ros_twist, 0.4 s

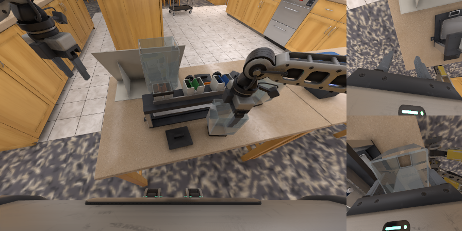R 388 -214 922, 0 0 -100, -100 2 0, 95. L 459 330 1051, 0 0 -100, -22 -98 0, 56. Base. Head 0 54. Camera 113 0 1292, 58 0 -81, 0 -100 0

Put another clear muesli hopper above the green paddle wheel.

right_twist: {linear: {x: 0.000, y: 0.001, z: 0.007}, angular: {x: -0.01, y: 0.00, z: 0.01}}
right_gripper: {position: 0.084}
left_twist: {linear: {x: 0.000, y: 0.000, z: 0.000}, angular: {x: 0.00, y: 0.00, z: 0.00}}
left_gripper: {position: 0.056}
cmd_vel: {linear: {x: 0.000, y: 0.000}, angular: {z: 0.000}}
head: {pan: 0.00, tilt: 0.00}
